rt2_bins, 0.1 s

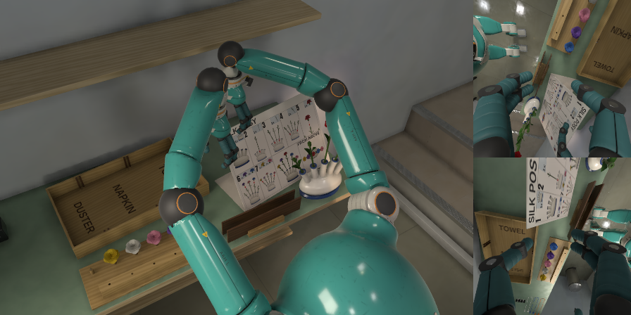R 557 -200 346, 0 0 -100, -100 1 0, 59, tips 0 -39 145, 12 37 146, -12 37 146. L 472 -41 377, 0 0 -100, 100 0 0, 60, tips 0 39 145, 12 -38 147, -12 -38 146. Base. Camera -111 527 1159, 48 -53 -70, -75 -66 -1

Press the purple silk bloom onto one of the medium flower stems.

0 128 128 128 128 128 128 134 128 128 128 128 128 128 128 128 128 128 128 128 128 128 128 133 128 128 128 128 128 128 128 128 128 128 128 128
